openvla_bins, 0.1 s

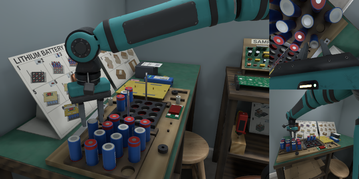R -126 91 631, 1 93 38, -90 17 -40, 40. Camera 1217, -1 -92 -38

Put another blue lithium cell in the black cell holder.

128 128 128 128 128 128 93
